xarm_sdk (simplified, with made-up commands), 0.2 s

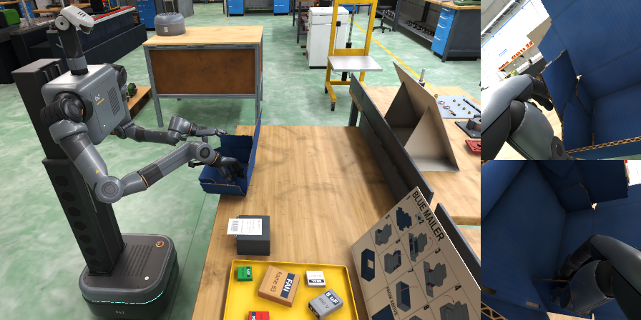R 629 -75 53, 44 -24 -86, 44 90 -2, 0, tips 17 38 123, 24 54 124, 6 53 125, -13 52 120. L 532 162 81, 45 2 -89, -86 -25 -44, 93, tips 17 8 123, 29 -102 125, 6 -102 124, -18 -102 121. Base. Camera 763 -1159 843, -8 84 -53, 100 8 -4
right.set_servo_cartesian([629.2, -74.8, 53.0, -178.4, 30.2, 154.8])
right.set_gripper_position(0)
right.move_thumb(17.1, 38.3, 123.4)
right.move_index(24.1, 53.6, 124.3)
right.move_middle(5.6, 52.7, 124.8)
right.move_ring(-13.0, 52.1, 120.4)
left.set_servo_cartesian([531.6, 162.0, 81.4, -153.6, -5.7, -76.6])
left.set_gripper_position(822)
left.move_thumb(16.6, 7.7, 122.9)
left.move_index(28.6, -101.5, 124.6)
left.move_middle(5.6, -101.8, 124.3)
left.move_ring(-17.5, -102.1, 121.0)
base.move(0.0, 0.0, 0.0)

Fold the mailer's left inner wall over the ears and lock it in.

right.set_servo_cartesian([628.3, -75.9, 43.8, -178.3, 29.8, 154.8])
right.move_thumb(23.1, 71.3, 106.4)
right.move_index(23.1, 37.7, 116.3)
right.move_middle(5.6, 41.7, 118.8)
right.move_ring(-13.0, 47.3, 118.6)
left.set_servo_cartesian([532.1, 161.7, 81.2, -153.6, -5.6, -76.7])
left.move_thumb(16.5, 7.8, 122.8)
left.move_index(28.6, -100.5, 125.6)
left.move_middle(5.6, -101.2, 124.4)
left.move_ring(-17.6, -102.1, 121.0)
